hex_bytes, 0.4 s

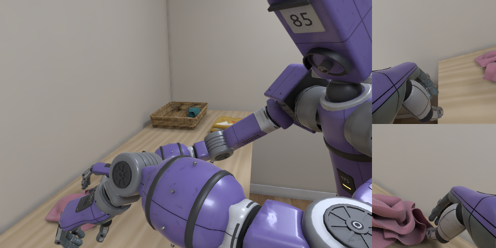R -376 497 803, -64 76 -4, -76 -64 9, 14, tips 15 33 125, 21 61 125, 4 61 125, -13 59 122. L -208 370 415, -11 97 24, 99 10 4, 24, tips 15 -27 124, 21 -67 125, 4 -66 125, -13 -67 122. Base. Camera 1333, -1 30 95, 100 3 0

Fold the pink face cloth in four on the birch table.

8057C47FA800800800FFF80284E8018007A48028007A28017FF79F7FB800800800800800800BEF800800800800800800800800800800800800800800800
